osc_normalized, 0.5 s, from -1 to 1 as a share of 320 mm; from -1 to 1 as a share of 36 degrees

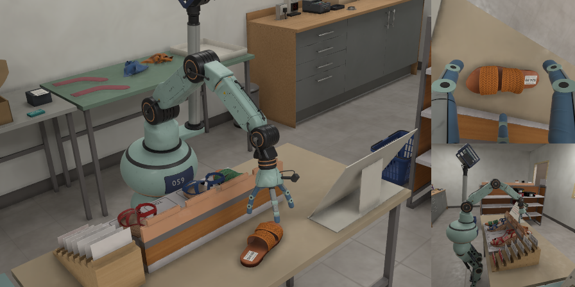R 632 -16 123, 23 -11 -97, -8 -99 9, 142, tips 0 -82 147, 71 41 146, -71 41 146. Base. Camera 1659 -1024 1049, -72 55 -42, 63 77 -6

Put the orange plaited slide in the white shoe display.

[0.002, -0.008, -0.054, -0.062, 0.086, -0.014, -1.00, 0.000, 0.000, 0.000, 0.000, 0.000, 0.000, 0.000, 0.000, 0.000, 0.000, 0.000, 0.000]
